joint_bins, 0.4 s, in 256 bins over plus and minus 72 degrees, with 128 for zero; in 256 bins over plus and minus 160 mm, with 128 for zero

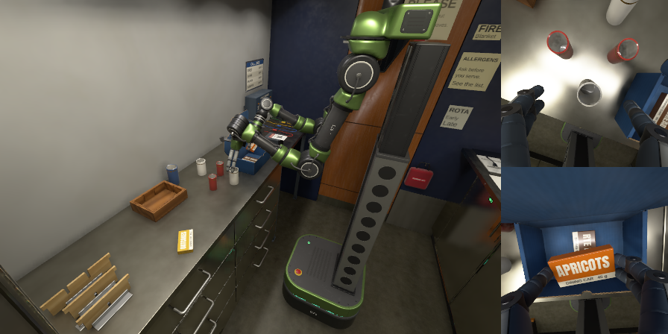R joints -18 16 99 35 -91 112, 564 -6 1006, 17 0 -98, 0 -100 0, 85, tips 0 -53 145, 12 48 147, -12 51 146. L joints 11 9 110 39 -100 107, 550 243 1016, 17 6 -98, 30 -95 0, 117, tips 0 67 146, 12 -66 147, -12 -67 147. Torso joints 728. Base. Camera 36 1093 1580, 38 -77 -51, -89 -45 2

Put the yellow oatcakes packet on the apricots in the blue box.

128 128 128 128 128 128 142 128 128 128 128 128 128 128 128 128 154 134 115 136 124 116 237 128 128 128 128 128 128 128 128 128 128 128 128 128
